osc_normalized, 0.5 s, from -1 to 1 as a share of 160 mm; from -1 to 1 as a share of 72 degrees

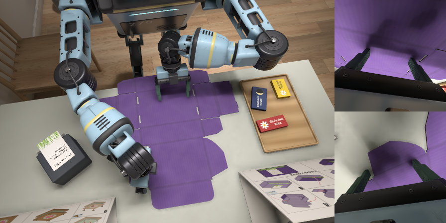R 673 -111 15, -4 1 -100, -97 22 4, 110. L 400 32 18, 42 -1 -91, 2 100 0, 100. Base. Camera 820 -48 784, -42 5 -91, 16 99 -2

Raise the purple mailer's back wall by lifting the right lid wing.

[-0.053, 0.003, 0.023, 0.000, 0.000, 0.000, -1.00, -0.001, 0.000, -0.020, 0.000, 0.000, 0.000, -0.81, 0.000, 0.000, 0.000]
